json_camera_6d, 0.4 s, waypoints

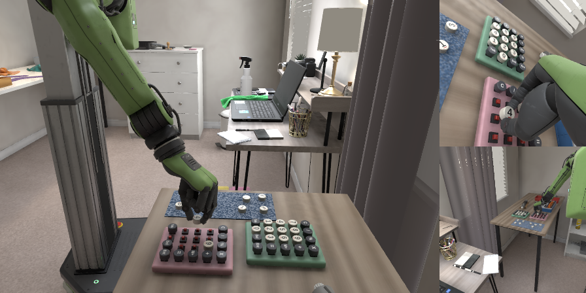R -47 146 644, -6 97 24, 92 15 -35, 6, tips 15 32 124, 15 61 125, 7 44 63, -10 42 56. Base. Camera 434, 1 -93 -37
{"arm": {"position": [-0.047, 0.146, 0.644], "rotation": [0.377, -0.199, 0.904, 0.924, 0.148, -0.353], "gripper": 0.006, "thumb": [0.015, 0.032, 0.124], "index": [0.015, 0.061, 0.125], "middle": [0.007, 0.044, 0.063], "ring": [-0.010, 0.042, 0.056]}, "base": [0.000, 0.000, 0.000]}

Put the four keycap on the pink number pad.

{"arm": {"position": [-0.048, 0.163, 0.651], "rotation": [0.375, -0.198, 0.906, 0.925, 0.148, -0.350], "gripper": 0.000, "thumb": [0.016, 0.042, 0.120], "index": [0.017, 0.051, 0.122], "middle": [0.007, 0.044, 0.063], "ring": [-0.010, 0.042, 0.056]}, "base": [0.000, 0.000, 0.000]}
